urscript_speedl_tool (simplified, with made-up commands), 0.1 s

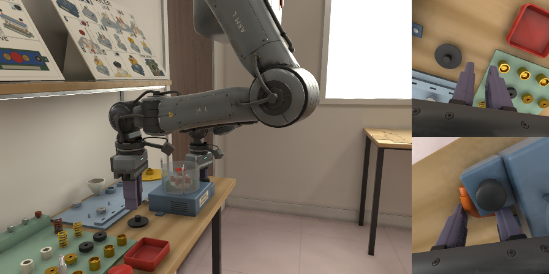R -28 368 1001, -1 100 -2, -54 -2 -84, 42. L -178 291 697, 0 100 0, -15 0 -99, 21. Base. Camera 383, 0 19 98, 100 1 0

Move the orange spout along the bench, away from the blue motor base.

right: speedl(in_tool([0.002, 0.003, 0.001, 0.00, 0.00, 0.00]), a=5)
right: rq_move(167)
left: speedl(in_tool([0.000, 0.000, 0.000, 0.00, 0.00, 0.00]), a=5)
left: rq_move(199)
set_base([0.000, 0.000, 0.00])
